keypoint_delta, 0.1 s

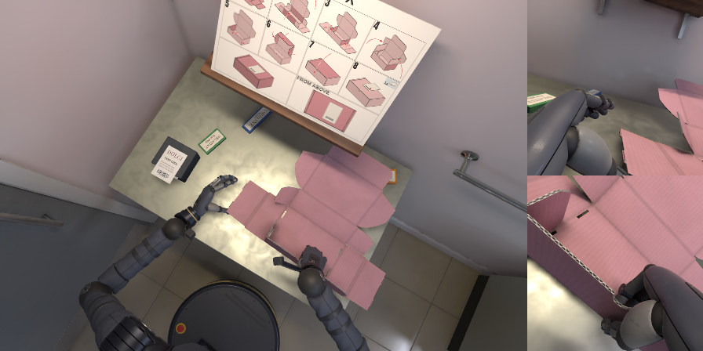R 130 1188 -36, -16 95 -28, 42 32 85, 0, tips 17 34 124, 21 47 123, 3 45 124, -12 46 120, -28 49 110. L -101 1189 189, 90 42 13, -7 43 -90, 96, tips 15 13 123, 21 -106 124, 4 -106 125, -13 -107 122, -28 -104 102. Base. Camera 1231, 0 98 22, 100 0 0

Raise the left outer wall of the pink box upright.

R489516483516510525517505526t501518493i499493497m502494496r500500500l500500500 L500496499499499498501501498t500500500i500500500m500500501l500500500
